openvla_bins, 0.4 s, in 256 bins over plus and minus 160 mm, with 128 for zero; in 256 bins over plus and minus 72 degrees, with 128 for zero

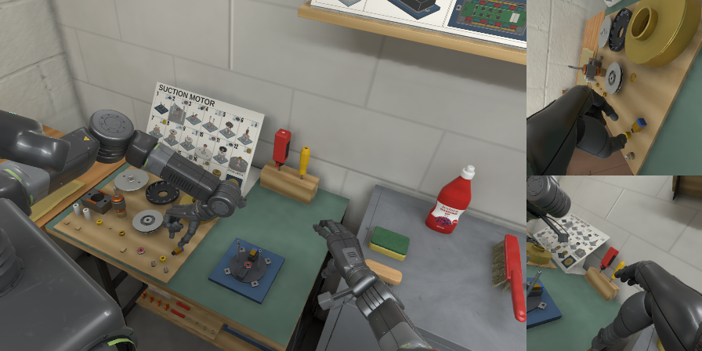R 145 185 911, -28 18 94, -11 -98 15, 96, tips 15 -12 123, 21 106 124, 4 106 125, -13 107 122, -28 104 102. L -240 174 1017, -42 87 27, 70 49 -51, 14, tips 15 -27 124, 16 -67 126, 7 -44 74, -10 -41 66, -22 -39 59. Base. Camera 868, 7 -76 -64

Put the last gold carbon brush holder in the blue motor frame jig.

128 128 128 128 128 128 255 128 128 128 128 128 128 128 128 128 128 128 128 128 128 128 128 138 136 128 128 128 36 128 128 128 128 128 128 128 128 128 128 128 128 128 128 128 128 128 128
